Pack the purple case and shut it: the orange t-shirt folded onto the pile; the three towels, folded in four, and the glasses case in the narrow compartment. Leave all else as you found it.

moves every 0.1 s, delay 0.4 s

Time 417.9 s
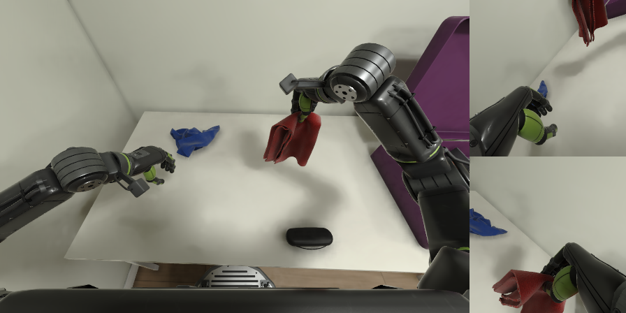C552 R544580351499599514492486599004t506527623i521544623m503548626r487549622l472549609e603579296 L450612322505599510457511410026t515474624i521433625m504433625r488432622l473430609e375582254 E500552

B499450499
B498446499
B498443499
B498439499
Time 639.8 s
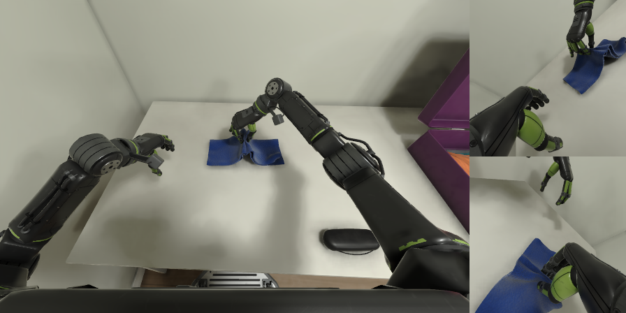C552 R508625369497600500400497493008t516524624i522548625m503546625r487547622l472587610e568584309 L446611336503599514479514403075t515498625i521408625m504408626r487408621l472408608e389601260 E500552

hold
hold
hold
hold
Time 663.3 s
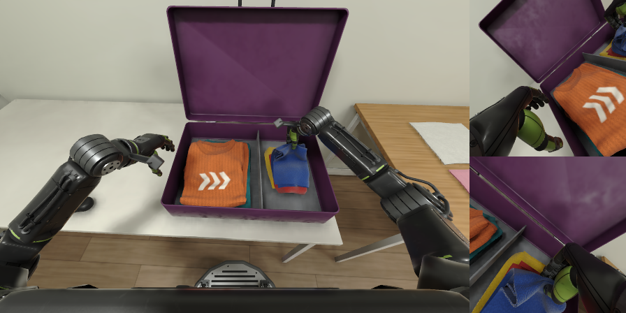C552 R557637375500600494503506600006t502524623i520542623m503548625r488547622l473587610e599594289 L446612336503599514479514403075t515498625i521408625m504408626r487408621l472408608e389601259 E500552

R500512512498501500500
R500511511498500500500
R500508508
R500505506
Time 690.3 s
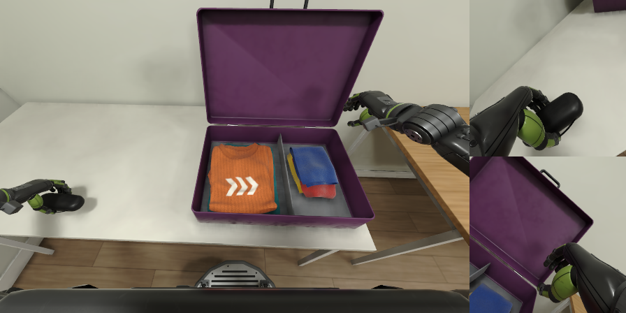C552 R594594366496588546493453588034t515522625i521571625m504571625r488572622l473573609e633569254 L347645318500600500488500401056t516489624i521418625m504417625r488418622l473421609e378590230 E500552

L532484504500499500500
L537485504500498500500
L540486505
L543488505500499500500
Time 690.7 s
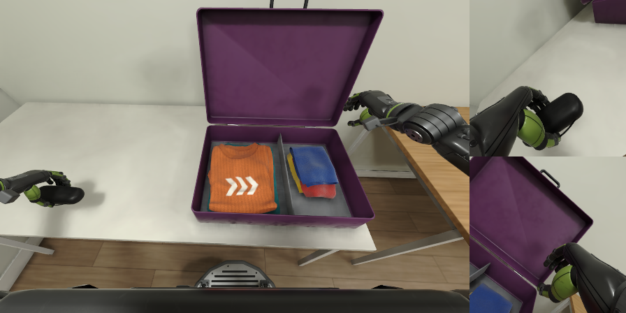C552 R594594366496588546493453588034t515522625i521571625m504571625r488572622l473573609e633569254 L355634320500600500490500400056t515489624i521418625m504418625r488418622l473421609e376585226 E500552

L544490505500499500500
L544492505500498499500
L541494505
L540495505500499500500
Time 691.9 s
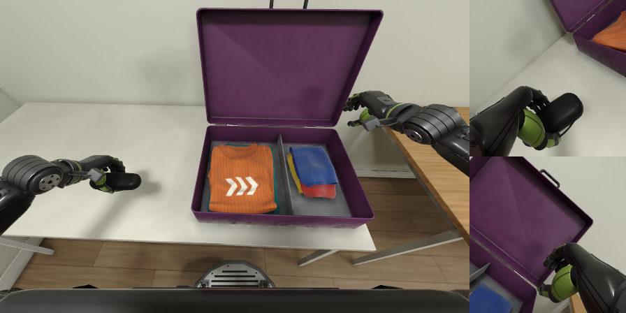C552 R594594366496588546493453588034t515522625i521571625m504571625r488572622l473573609e632569254 L406625327499600500496500400056t515489624i521418625m504418625r488418622l473421609e374584232 E500552

L540498506500500499500
L539498505
L537498505
L533498504
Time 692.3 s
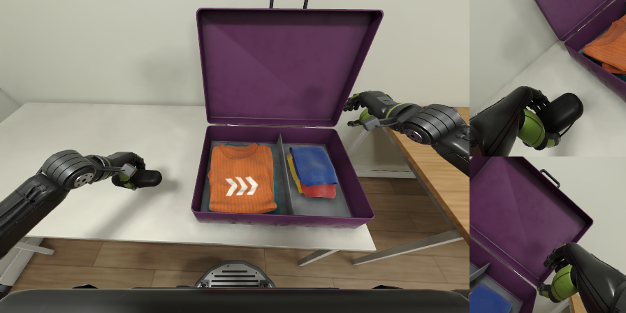C552 R594594366496589546493453588034t515522625i521571625m504571625r488572622l473573609e632569254 L423625330499600500497500400056t515489624i521418625m504418625r488418622l473421609e377590243 E500552

L525498503500499500500
L518498502
L509499501
Lt501485499r499502499
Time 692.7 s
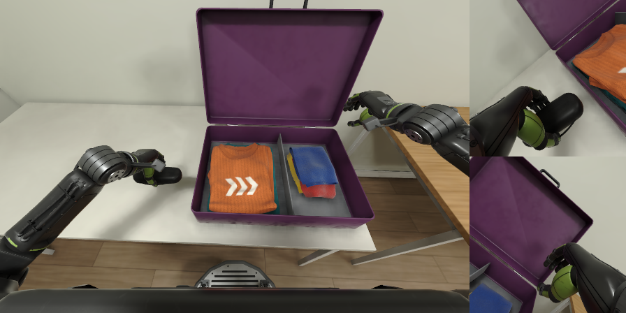C552 R594594366496588546493453588034t515522625i521571625m504571625r488572622l473573609e632569254 L439625332500600500498500400056t515489624i521418625m504418625r488418622l473421609e386601254 E500552

hold
hold
hold
hold
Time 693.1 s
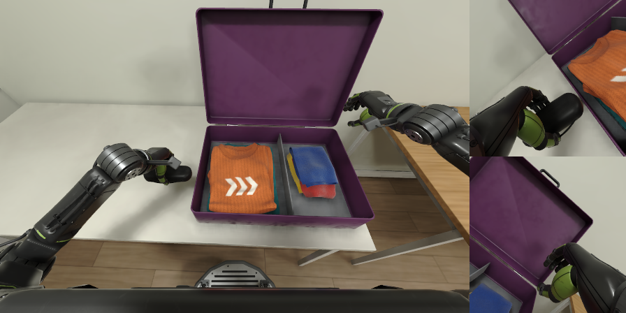C552 R594594366496588546493453588034t515522625i521571625m504571625r488572622l473573609e632569254 L446624333500600500499500400056t515489624i521418625m504418625r488418622l473421609e392605261 E500552

L498499499
hold
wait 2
B501497500
B502489500
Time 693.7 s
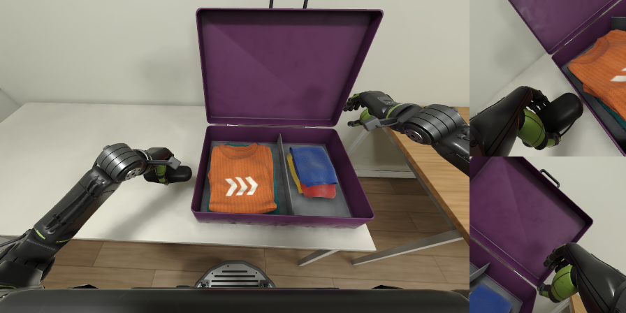C552 R594594366496588546493453588034t515522625i521571625m504571625r488572622l473573609e632569254 L445624333500600500498500400056t516489625i521418625m504418625r487418621l473421609e392605260 E500552

B504478501
Lt499485499r501502500 B507466501
B509456501
B510449501
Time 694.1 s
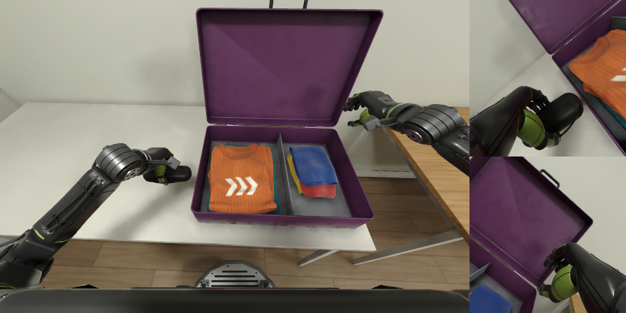C552 R594594366496588546493453588034t515522625i521571625m504571625r488572622l473573609e633569254 L445624333500600500498500400056t516489625i521418625m504418625r487418621l473421609e393605261 E500552

B511445502
B511443502
B511444502
B510449502
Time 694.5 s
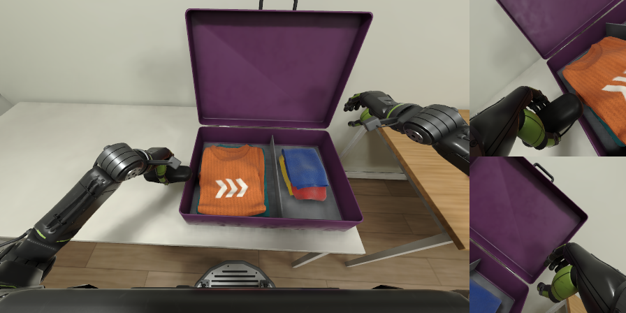C552 R595593366496588547493453588034t515522625i521571625m504571625r488572622l473573609e634568254 L446625333501600500498500400056t515489625i521418625m504418625r487418621l473421609e394605261 E500552

B509455501
L497500499 B507463501
B505474501
B503486501
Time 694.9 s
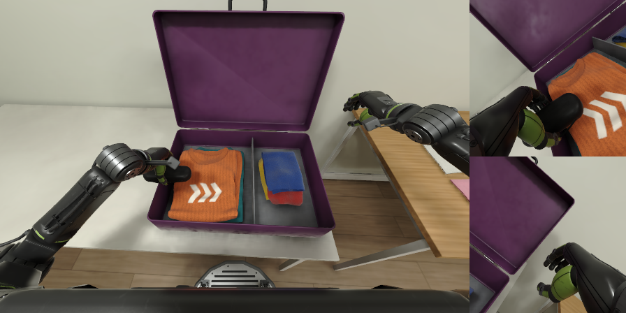C552 R594594366496588546493453588034t515522625i521571625m504571625r488572622l473573609e632569254 L445624333500600500498500400056t515489625i521418625m504418625r487418621l473421609e392605260 E500552

hold
hold
hold
hold
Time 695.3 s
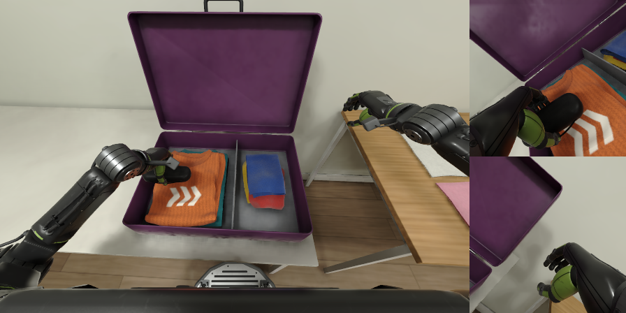C552 R593594365496589546493454588034t515522625i521571625m504571625r488572622l473573609e631569254 L444624333500600500498500400056t515489625i521418625m504418625r487418621l473421609e391605260 E500552

hold
hold
hold
hold
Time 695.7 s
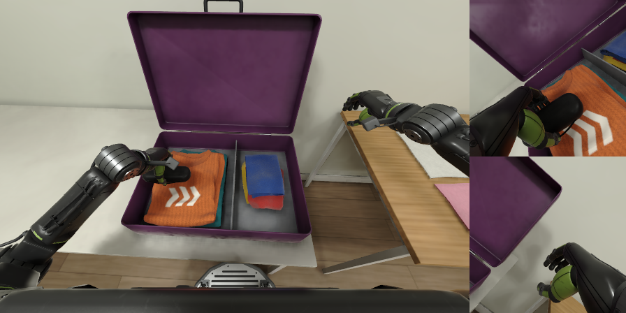C552 R593593366496588547492453588034t515522625i521571625m504571625r488572622l473573609e632569254 L445625333500600500498500400056t515489625i521418625m504418625r487418621l473421609e392605260 E500552

hold
L504499498
L511499497
L519499496
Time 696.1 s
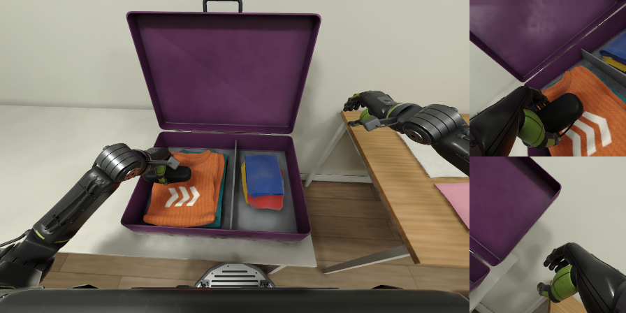C552 R594594366496588546493453588034t515522625i521571625m504571625r488572622l473573609e632569254 L445624333500600500498500400056t515489625i521418625m504418625r487418621l473421609e392605260 E500552

L523500495
L526500494501500500500
L527500493
L528500492t501485498r500502500
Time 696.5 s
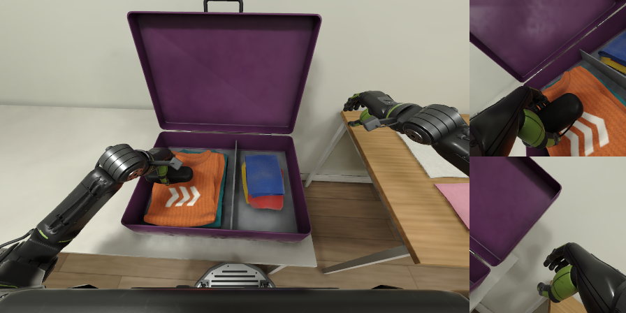C552 R594594366496588546493453588034t515522625i521571625m504571625r488572622l473573609e632569254 L448625333500600500498500400056t515489625i521418625m504418625r487418621l473421609e394606261 E500552

L528501492500501500500
L528501492
L527501492
L527500491501500500500
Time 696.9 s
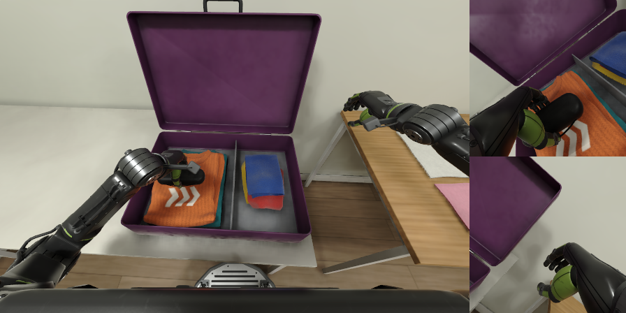C552 R594594366496588546493453588034t515522625i521571625m504571625r488572622l473573609e632569254 L458625331500600500498500400056t515489625i521418625m504418625r487418621l473421609e401611266 E500552

L527501490
L527501490
L527501491
L526500491
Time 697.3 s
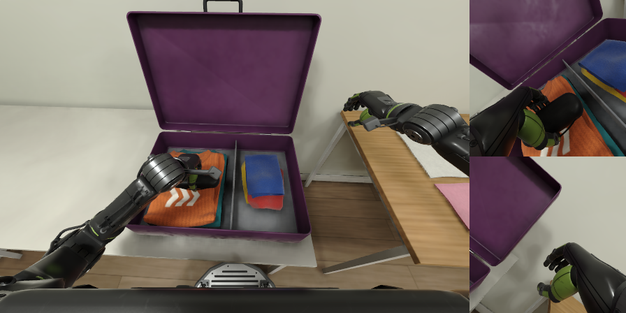C552 R594594366496588546493453588034t515522625i521571625m504571625r488572622l473573609e632569254 L471626328500600500498500400056t516489625i521418625m504418625r487418621l473421609e411615270 E500552

L526501490501501500500
L526501489
L527501488
L527501488499501499500e524502505
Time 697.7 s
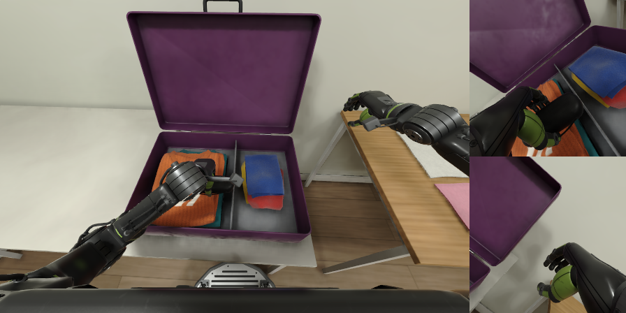C552 R594594366496588546493453588034t515522625i521571625m504571625r488572622l473573609e632569254 L483627324500600501498501400056t516489625i521418625m504418625r487418621l473421609e421619273 E500552

L526501488e523501505
L525501488
L526501487
L526502486499500500500
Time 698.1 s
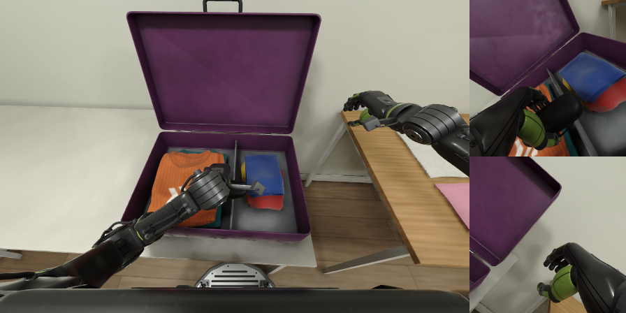C552 R594594366496588546493453588034t515522625i521571625m504571625r488572622l473573609e632569254 L494628320500600502497502400056t516489625i521418625m504418625r487418621l473421609e432621274 E500552

L525503485
L525503485
L524503486499501500500
L522504487497501500500e518496504
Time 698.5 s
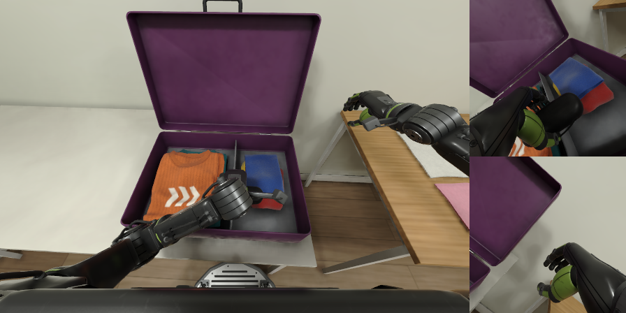C552 R594594366496589546493453588034t515522625i521571625m504571625r488572622l473573609e632569254 L506629315500600501496501400056t516489625i521418625m504418625r487418621l473421609e441622275 E500552

L518506488496500500500e513494509
L513505491t499485499m501504500e509494508
L510503493498500499500e507496506
L505501496
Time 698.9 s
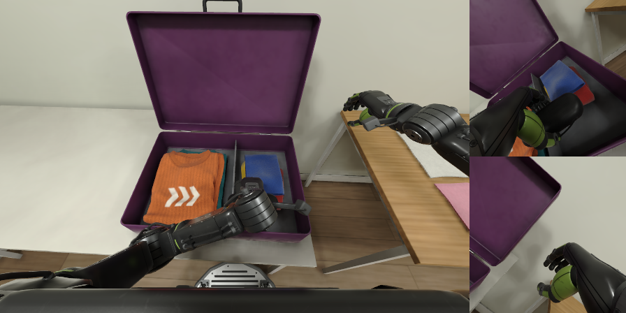C552 R593594366496588546493453588034t515522625i521571625m504571625r488572622l473573609e631569254 L517631309500600500496500400056t516489625i521418625m504418625r487418621l473421609e451622274 E500552

hold
L499498499500500500500
hold
L499499499
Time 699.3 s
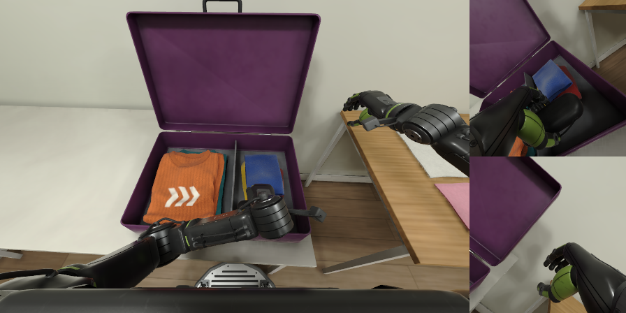C552 R593594366496588546493453588034t515522625i521571625m504571625r488572622l473573609e631569254 L523633305500600496496496400056t516489625i521418625m504418625r487418621l473421609e455620277 E500552

L499502499e499498503
L499504499e497497505
L499506499499500500500e497497505
L499509498e497498503
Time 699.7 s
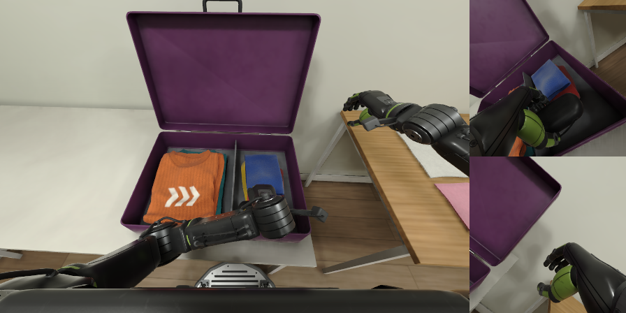C552 R593594366496588546493453588034t515522625i521571625m504571625r488572622l473573609e631569254 L524634305500600495496495400056t515489625i521418625m504418626r487418621l473421609e456620277 E500552

L499511498499500500500e497500501
L500511498499500500500
L500511498498500500500
L500511498
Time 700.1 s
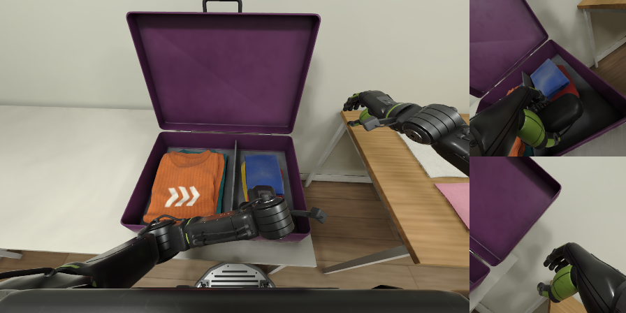C552 R593594366496588546493453588034t515522625i521571625m504571625r488572622l473573609e631569254 L524636305500600494496494400056t515489625i521418625m504418626r487418621l473421609e454619278 E500552

L500512498
L499512499t501485498
L499512499
L500511499
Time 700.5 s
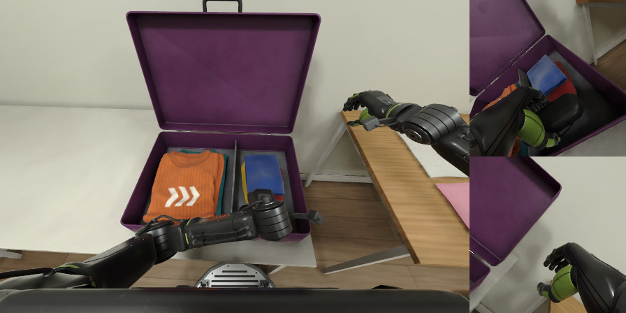C552 R593594366496588546493453588034t515522625i521571625m504571625r488572622l473573609e631569254 L524641304500600492496492400056t515489625i521418625m504418626r487418621l473421609e453620278 E500552

L500511498
L500511498
L500512499
L499512500
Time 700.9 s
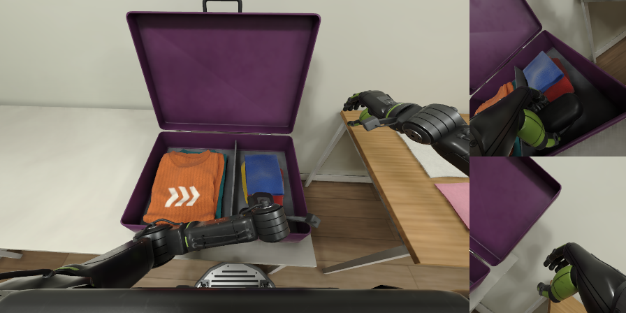C552 R593594366496588546493453588034t515522625i521571625m504571625r488572622l473573609e631569254 L525646304500600491496491400056t516489625i521418625m504418626r487418621l473421609e451621276 E500552

L499511499
L499511499t500484498i500509499m500506499l500501500
L499511499
L499510499e498500500
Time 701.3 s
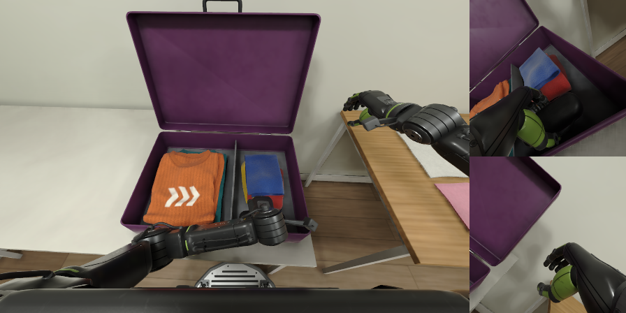C552 R593594366496588546493453588034t515522625i521571625m504571625r488572622l473573609e631569254 L525652304500600491496491400056t516489624i521418625m504418626r487418621l473421609e450622274 E500552

L499507499
L499504500
hold
hold
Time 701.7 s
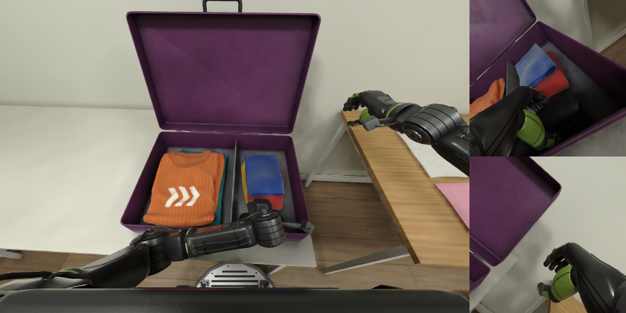C552 R593594366496588546493453588034t515522625i521571625m504571625r488572622l473573609e631569254 L525657304500600491496491400056t516489624i521418625m504418625r487418621l473422609e449623273 E500552

hold
L499500499
L499501499501500500500
L499503499
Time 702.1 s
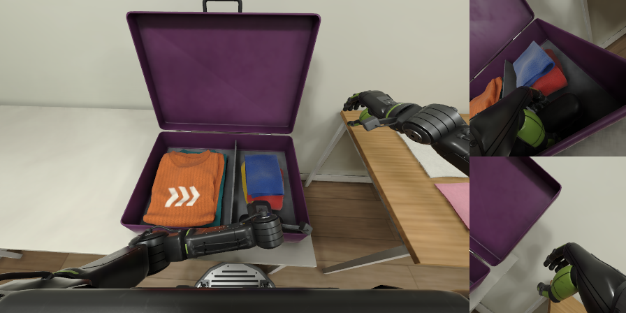C552 R593594366496588546493453588034t515522625i521571625m504571625r488572622l473573609e631569254 L525660304500600491496491400056t516489624i521418625m504418625r487418621l473422609e449623273 E500552

L499503500502500500500
L499503499
L499504499
hold
L499503500500500500500
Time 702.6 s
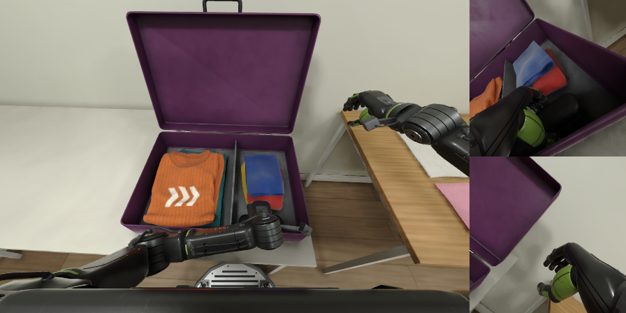C552 R593594366496588546493453588034t515522625i521571625m504571625r488572622l473573609e631569254 L525661304500600492496492400056t516489624i521418625m504418625r487418621l473422609e449623272 E500552

hold
hold
L498502501496500500500
L499501502493500500500
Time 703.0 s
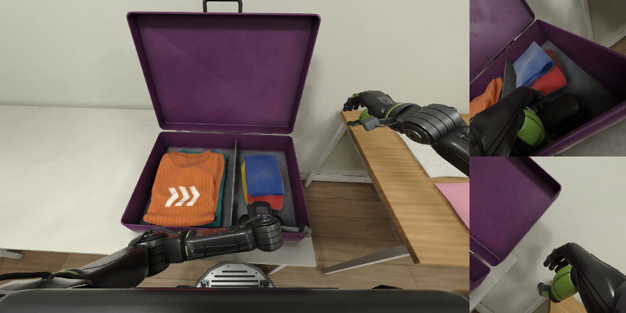C552 R593594366496588546493453588034t515522625i521571625m504571625r488572622l473573609e632569254 L525661304500600494496494400056t515490624i521419625m504419625r487419621l473422609e449623272 E500552

hold
hold
L498501500499500500500
hold
hold
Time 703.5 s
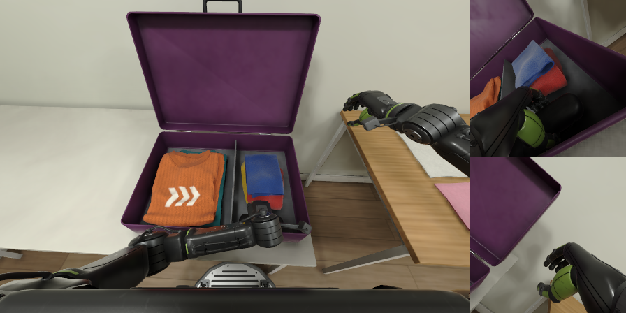C552 R593594366496588546493453588034t515522625i521571625m504571625r488572622l473573609e632569254 L525661305500599490496490401056t515490624i521419625m504419625r487419621l473422609e449623273 E500552

Li500508500r500502500l500501500
Lt500488500i500504501m500501500r500499500l500498501
L499500500t500497500i500497501m500496500r500495500l500493501
L499499500t500504500i500493500m500493500r500493500l501491500
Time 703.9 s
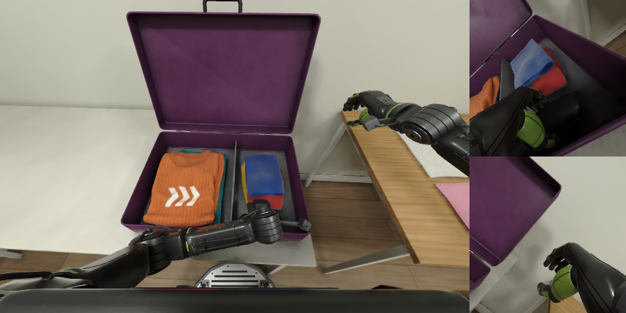C552 R593594366496588546493453588034t515522625i521571625m504571625r488572622l473573609e632569254 L525661305500599488496488401056t515490624i521419625m504419625r487419621l473422609e449623273 E500552

Lt500505500i500493500m500493500r500494500l500491499
Lt500505500i500495500m500495500
L499498499t500502500i500498500m500497500
hold
Li500501500
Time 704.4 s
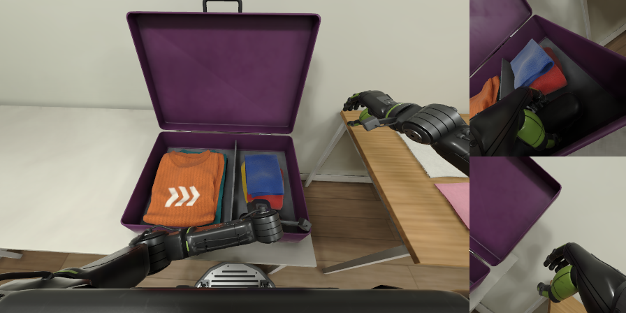C552 R593594366496588546493453588034t515522625i521571625m504571625r488572622l473573609e631569254 L525661305500599488496488401062t515492624i521414625m504414625r487413621l473414610e449623273 E500552

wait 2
L499496499
L499493499
L499489499501500500500m499500500
L499487499m500501500
